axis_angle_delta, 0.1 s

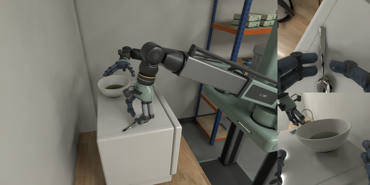R 769 -95 55, 30 93 -19, 94 -32 -8, 126, tips 0 -75 146, 12 74 147, -12 74 147. L 744 233 22, 27 6 -96, 46 -89 7, 17, tips 0 17 129, 12 -17 130, -12 -17 131. Camera 815 717 420, -15 -85 -51, -98 19 -3

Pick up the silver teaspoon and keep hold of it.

right position: 0.0 0.0 0.0; rotation: 0.74 -0.64 -0.19 0.1; thumb: 0.0 0.0 0.0; index: 0.0 0.0 0.0; middle: 0.0 0.0 0.0
left position: -0.2 -0.2 -0.5; rotation: -0.85 0.18 0.49 4.1; gripper: 1.7; thumb: 0.0 0.0 0.0; index: 0.0 0.0 0.0; middle: 0.0 0.0 0.0
